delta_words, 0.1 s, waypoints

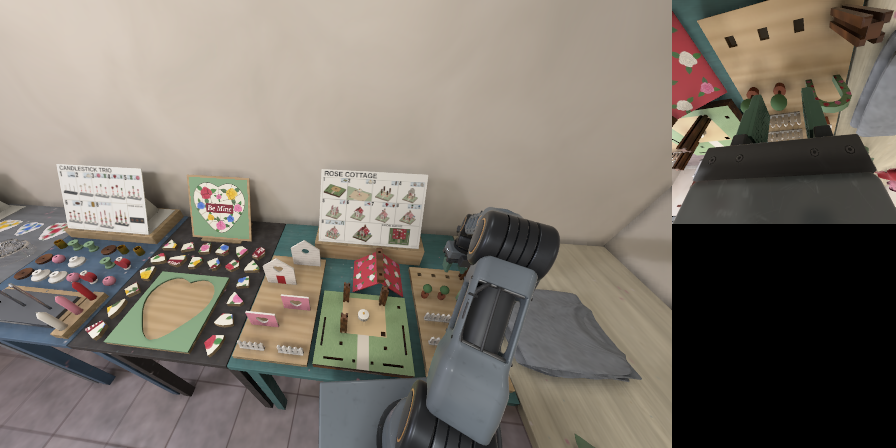R 418 640 497, -1 100 0, 99 1 -12, 42. Base. Camera 766, 0 66 75, 100 0 0

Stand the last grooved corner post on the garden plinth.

R right 74 down 4 away 32 tipright 1 B500500500
